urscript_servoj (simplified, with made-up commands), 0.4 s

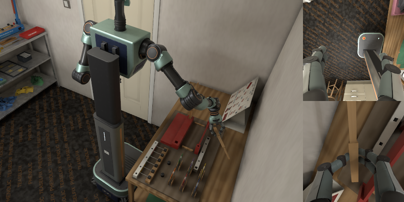R joints -26 57 81 33 -66 -120, 246 -672 111, -13 -42 -90, -58 77 -27, 14, tips 0 -15 145, 12 16 146, -12 16 146. L joints -32 4 135 1 -103 89, 242 255 186, 0 5 -100, -5 -100 -5, 126, tips 0 75 145, 12 -74 147, -12 -74 147. Torso joints 916. Base. Camera -930 -820 1329, 65 38 -66, 55 -84 5
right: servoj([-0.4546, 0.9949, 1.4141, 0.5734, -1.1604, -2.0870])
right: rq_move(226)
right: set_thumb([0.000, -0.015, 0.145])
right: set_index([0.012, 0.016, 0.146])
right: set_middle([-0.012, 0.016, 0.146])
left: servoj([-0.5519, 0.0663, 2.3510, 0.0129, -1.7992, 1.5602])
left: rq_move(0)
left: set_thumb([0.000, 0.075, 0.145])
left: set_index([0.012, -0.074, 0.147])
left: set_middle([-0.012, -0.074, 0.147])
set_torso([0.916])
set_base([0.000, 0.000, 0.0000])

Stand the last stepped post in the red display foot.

right: servoj([-0.4879, 0.9190, 1.5266, 0.2064, -1.2897, -2.1056])
right: rq_move(254)
right: set_thumb([0.000, 0.006, 0.135])
right: set_index([0.012, 0.001, 0.140])
right: set_middle([-0.012, -0.001, 0.139])
set_base([0.000, 0.000, 0.0001])
